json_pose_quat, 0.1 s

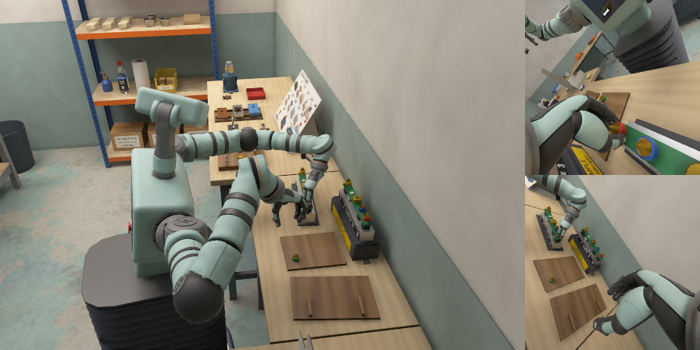R 349 -273 334, 0 0 -100, 98 17 0, 42, tips 13 12 105, 18 66 105, 3 67 105. L 556 78 97, 0 -1 -100, 66 75 -1, 15, tips 13 -26 104, 18 -55 106, 3 -53 105. Base. Camera 75 -1029 1002, 22 80 -55, 96 -27 -1
{"right": {"position": [0.349, -0.273, 0.334], "rotation": [0.002, -0.642, -0.766, 0.000], "gripper": 0.042, "thumb": [0.013, 0.012, 0.105], "index": [0.018, 0.066, 0.105], "middle": [0.003, 0.067, 0.105]}, "left": {"position": [0.556, 0.078, 0.097], "rotation": [0.000, -0.351, -0.936, 0.007], "gripper": 0.015, "thumb": [0.013, -0.026, 0.104], "index": [0.018, -0.055, 0.106], "middle": [0.003, -0.053, 0.105]}, "base": [0.000, 0.000, 0.000]}

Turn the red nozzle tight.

{"right": {"position": [0.348, -0.273, 0.335], "rotation": [0.002, -0.642, -0.766, -0.001], "thumb": [0.013, 0.011, 0.105], "index": [0.018, 0.066, 0.106]}, "left": {"position": [0.555, 0.078, 0.098], "rotation": [0.000, -0.360, -0.933, 0.001], "gripper": 0.001, "thumb": [0.014, -0.037, 0.101], "index": [0.017, -0.046, 0.103], "middle": [0.003, -0.052, 0.104]}}
